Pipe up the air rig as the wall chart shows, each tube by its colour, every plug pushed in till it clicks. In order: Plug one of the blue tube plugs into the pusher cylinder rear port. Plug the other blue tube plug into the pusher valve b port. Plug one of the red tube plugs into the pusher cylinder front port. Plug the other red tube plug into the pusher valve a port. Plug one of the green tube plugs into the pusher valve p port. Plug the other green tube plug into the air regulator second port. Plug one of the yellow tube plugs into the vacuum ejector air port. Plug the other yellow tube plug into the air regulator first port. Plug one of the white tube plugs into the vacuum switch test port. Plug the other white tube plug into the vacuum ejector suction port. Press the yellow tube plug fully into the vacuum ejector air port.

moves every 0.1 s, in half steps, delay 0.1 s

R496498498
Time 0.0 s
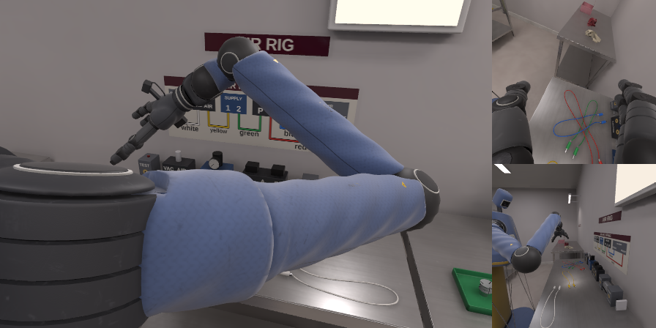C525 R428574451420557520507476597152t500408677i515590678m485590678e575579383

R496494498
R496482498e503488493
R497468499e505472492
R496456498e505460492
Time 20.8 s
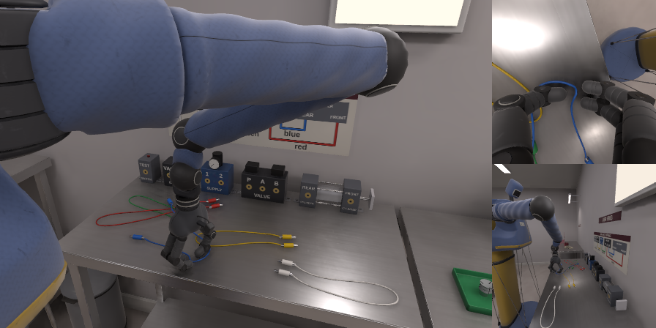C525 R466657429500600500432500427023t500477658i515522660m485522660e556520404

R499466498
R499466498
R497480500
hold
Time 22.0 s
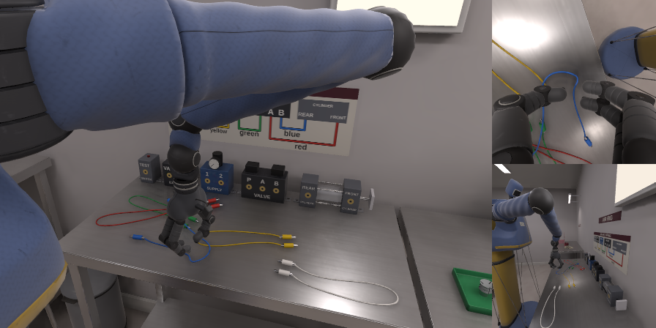C525 R465644431500600502432502427022t500477659i515522660m485522660e557512404

R473452548534502495500
R469462556544502495500
R467470560551500495500e486510518
R465476566553500498500e489522516
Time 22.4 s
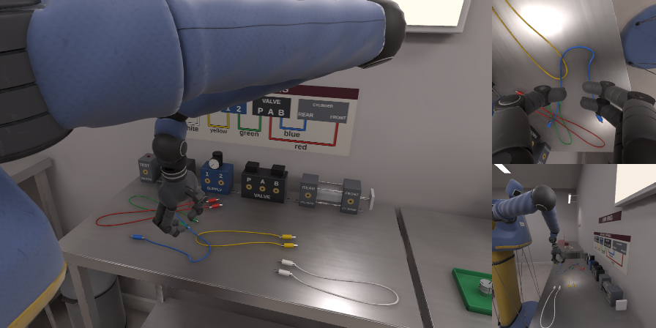C525 R460635443504596528432523430022t500477659i515522660m485522660e554508407

R462480573550500500500e494536509
R457486587537500502500
R453490600522500506500
R448500608510500507500e483524518
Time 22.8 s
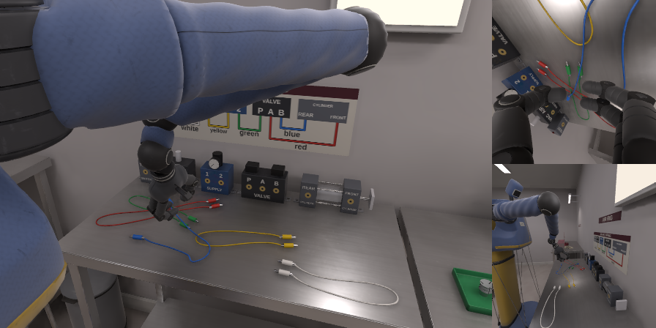C525 R452631462504583555431542441022t500477659i515522660m485522660e549512413

R449506608503500508500e474514529
R454512602485500506500e463498540
R461516591465500504500e448488551
R465516581452502503500e434482559
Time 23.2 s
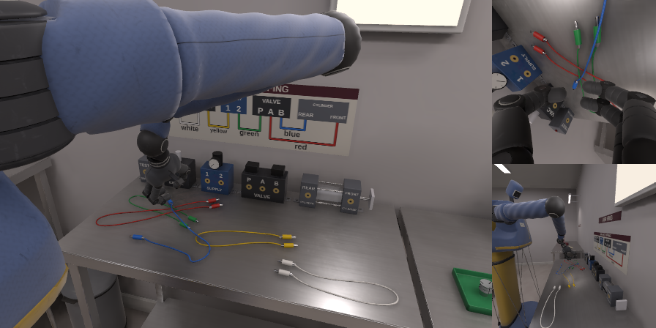C525 R442633485500587550429535439022t500477659i515522660m485522660e541514422

R469526568447502502500
R473528560450502500500
R475530551456502498500
R482534539468500497500
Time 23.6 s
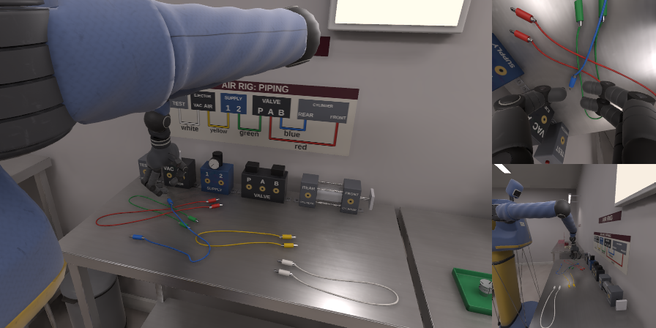C525 R436640499499599514428509431022t500477659i515522660m485522660e524512436

R484538529478500497500
R490536517489500498500
R493528508497500500500
R497518502
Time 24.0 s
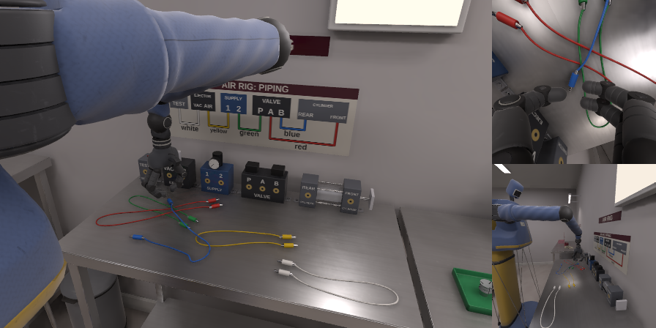C525 R433649505500600499428499430022t500477659i515522660m485522660e510518444

R497510500
R499504498
R497502500
hold
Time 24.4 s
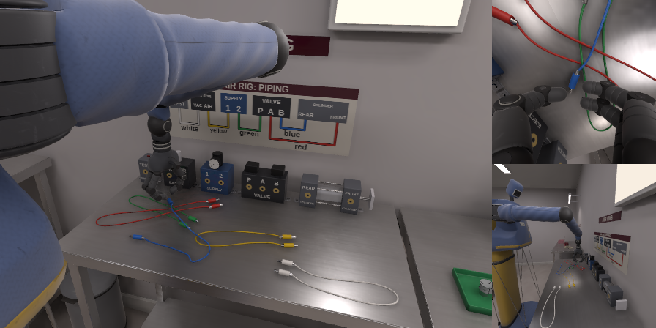C525 R433651505500600499428500430022t500477659i515522660m485522660e509520445

hold
hold
R492510516499506498500
R484522532499510498500
R482524529500508500500
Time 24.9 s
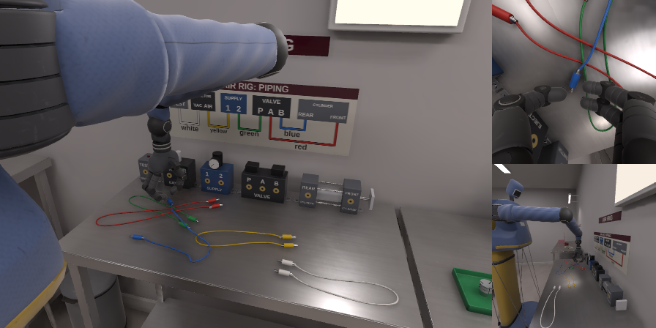C525 R433652507501600499427500431022t500477659i515522660m485522660e507521446

R488518517
R496512501
R503508490
R508502481e511500494
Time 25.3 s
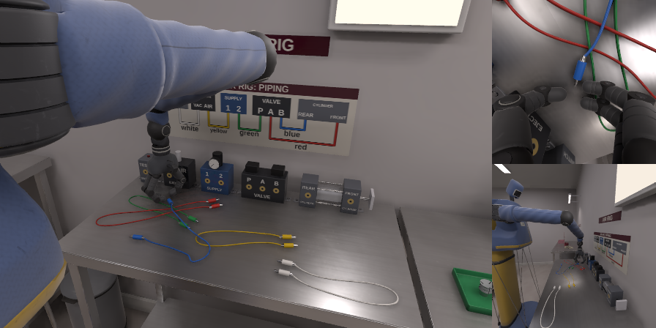C525 R431657511501600499425500434022t500477659i515522660m485522660e503525448

R510498477
R511498474
R511498474
R509498476
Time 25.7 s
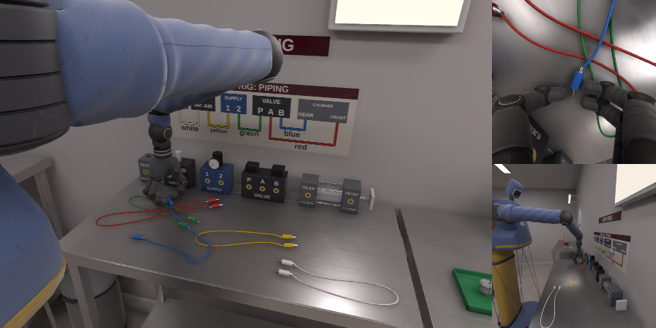C525 R433658507501600499425500434022t500477658i515522660m485521660e507524446

R509498478
R507498482
R506498485i500500501
R503502488
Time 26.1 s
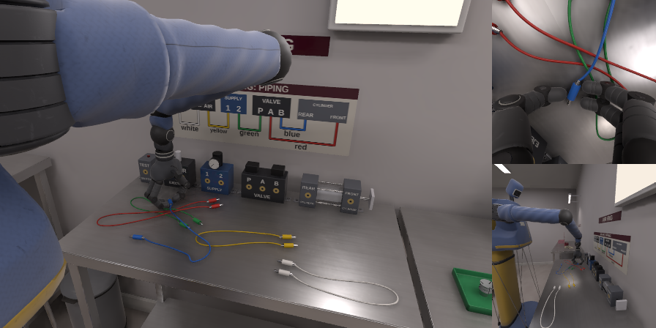C525 R436658502501600499425500434022t500477658i515522660m485521660e511524444

R501504492i500499501
hold
R499504496
hold
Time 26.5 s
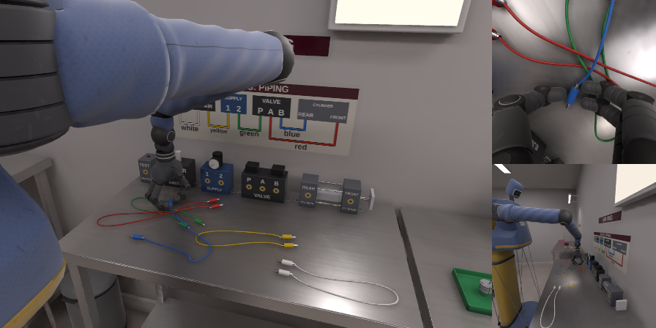C525 R436658501500600499425500434022t500477658i515521660m485521660e512524443

Rm500501501
Ri500501501m500502501
hold
Rt500500501
hold
R499504496
R500504493500506500500i500501501m500502501
R501504492500512500500
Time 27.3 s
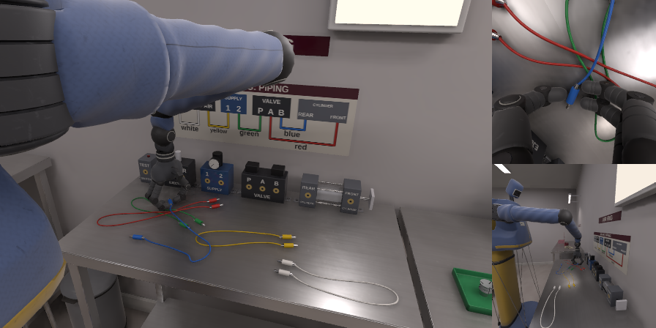C525 R436658501500600499425500434021t500477658i515521660m485521660e512524443

R502502489499514498500i500502501
R502502489499512498500
R500502493500508500500
Rt500499501m500502502
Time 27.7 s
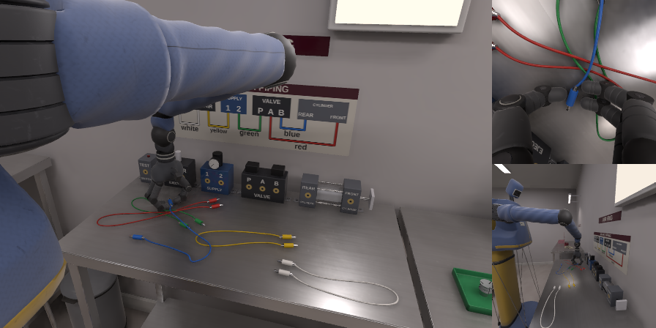C525 R437658499500600499419500441022t500477658i515521660m485522660e513525442

hold
hold
Rt500505500i500496500m500496500
Ri500495500m500495500
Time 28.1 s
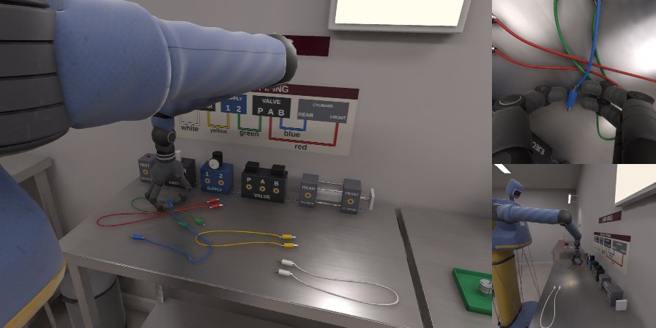C525 R437658499500600499418499442022t500477659i515521660m485522660e514525442

Rt500501500i500499500m500498500
Rt500500499i500498499m500499499
Rt500502499i500497499m500498499
Rt500504499i500496499m500497499
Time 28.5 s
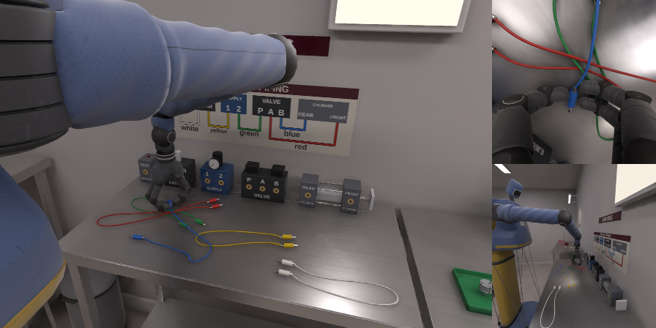C525 R437658499500600499418499442015t500481658i515519660m485518659e514526442

hold
Rt500503499i500497499m500498500
Ri500497499m500498500
Rt500502499
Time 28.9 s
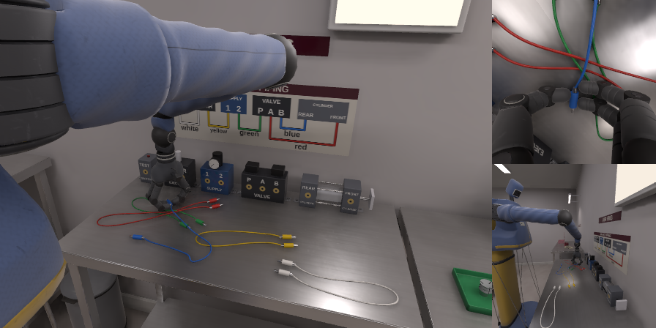C525 R437658499500600499418499443010t500484657i515517659m485516659e514526442

Ri500497499
Rm500498500
Rt500503499i500496499m500497499
Rt500504499i500495499m500496499
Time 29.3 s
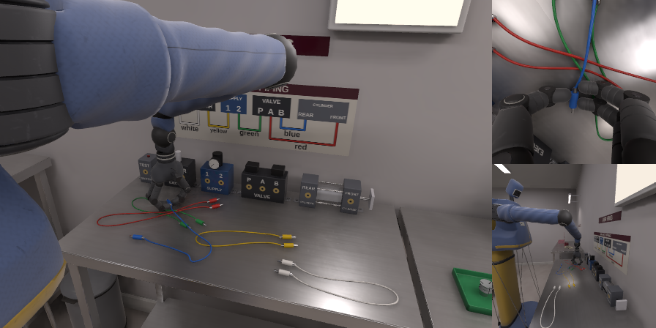C525 R437658499500600499418499442009t500484657i515516659m485516659e514526442

Rt500505498
Ri500495499m500495499
Rt500505498
R500494500i500495498
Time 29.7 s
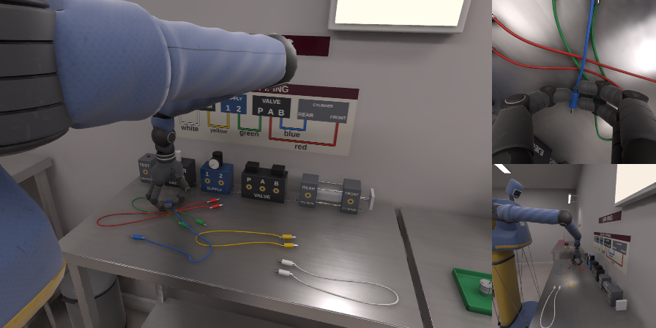C525 R437658499500600499418499442007t500485657i515515659m485515659e514526442

R502490499m500495498
R499486498t500505498i500495498m500494498
R497482500
R497478500i500495498
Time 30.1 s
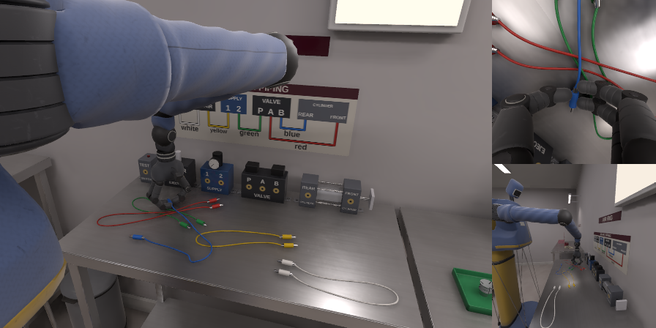C525 R437657499500600499418499443006t500485657i515514659m485515660e514525442

R496480498t500506497
R496488498i500495498
Rm500494497
hold
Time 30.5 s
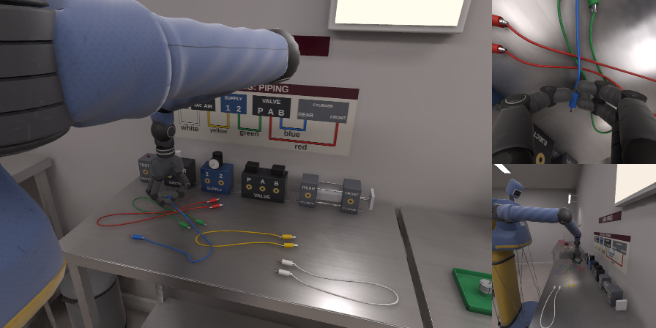C525 R437653499500600499418500442006t500486657i515513659m485515660e515523442

hold
hold
hold
hold
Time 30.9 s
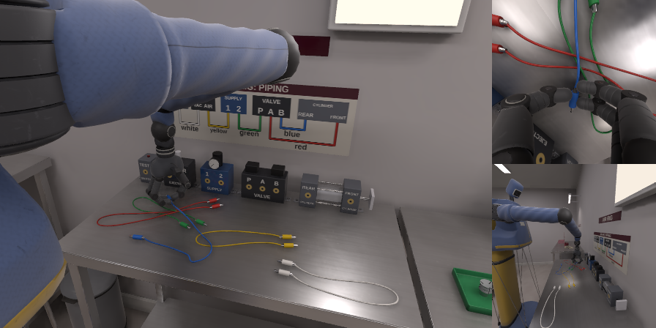C525 R437654499500600499418499442006t500486657i515513659m485515660e515523442

hold
R499486498t500507497i500494497m500493497
R500472497t500508496i500493497m500492496e503480500
R508452497502502499500
R515438496506502498500t500508496
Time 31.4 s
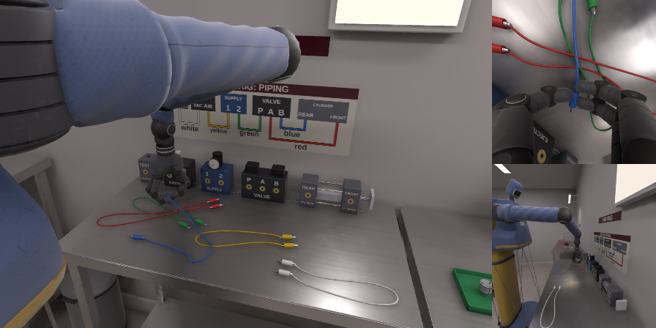C525 R437651499500600499418499442005t500486657i515513659m485515660e515521441

R526432491517504500500
R535432486533508500500i500493496
R544438482546508501500
R546444481553508501500e594482422
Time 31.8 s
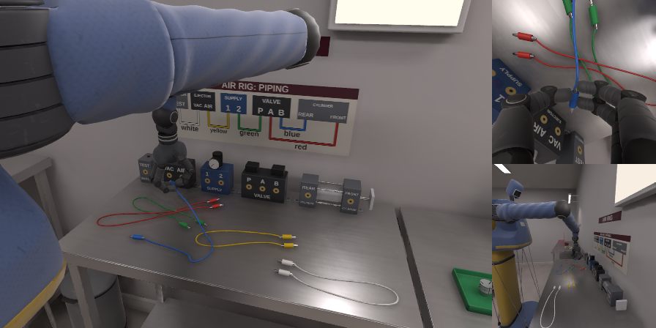C525 R443637498501599513416508446005t500486657i515513660m485515660e527512434

R550450480554510499500
R556454478552512499500
R571456475542514499500
R586456471529518498500e575502409
